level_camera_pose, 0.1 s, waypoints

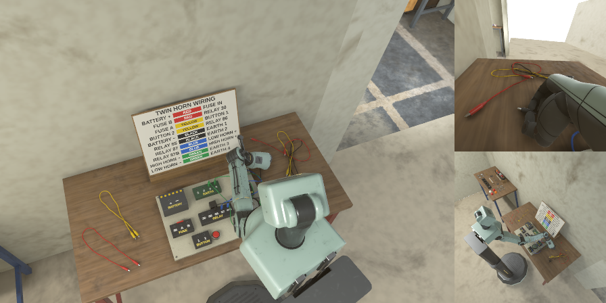R 211 1576 1015, 4 88 47, 100 0 -10, 0, tips 22 41 128, 25 66 131, 8 53 89, -13 48 80. Base. Camera 1574, 2 83 56, 100 -3 0
R553894504504588547600500490000t500500500i500500500m500500500r500500500 B500500500

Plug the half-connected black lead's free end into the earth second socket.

R553894503504588547600500490001t500503498i501497497m500500497r500501497 B499500500
